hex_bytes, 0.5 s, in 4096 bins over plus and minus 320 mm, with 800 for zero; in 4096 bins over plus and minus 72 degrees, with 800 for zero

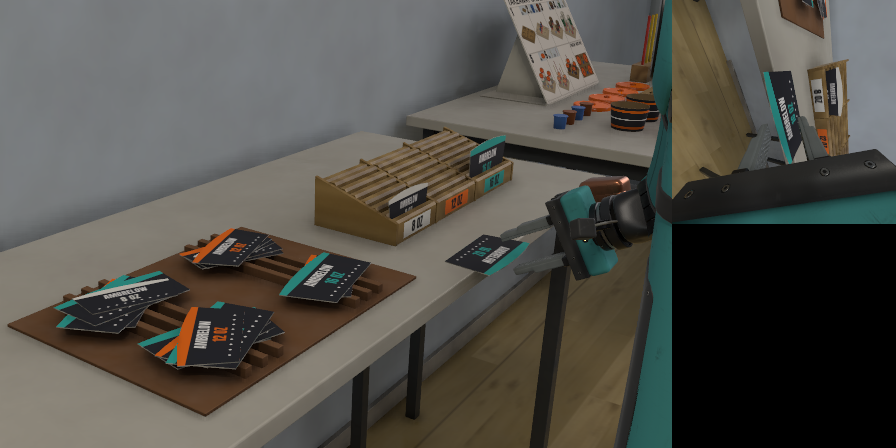R 262 420 1055, -73 49 48, -41 -87 27, 39. Camera 430, 1 34 94, 100 -2 0

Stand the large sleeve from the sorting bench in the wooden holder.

7F981C85963F7FE7F8B90
